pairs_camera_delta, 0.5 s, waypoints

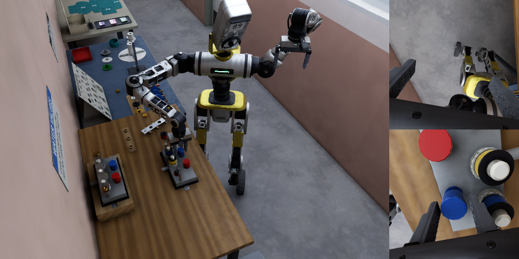R -72 105 1556, 3 72 70, -93 27 -24, 44. L 408 -278 1297, 3 72 70, -99 -8 12, 110. Base. Camera 2097, -3 -72 -70

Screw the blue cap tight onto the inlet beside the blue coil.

R: position x=+0 y=+0 z=+0 rotation rx=-0.1 ry=-1.6 rz=-1.6 grip=-14 | L: position x=+0 y=+0 z=+0 | base forward=+0 left=+0 turn_left=+0.0
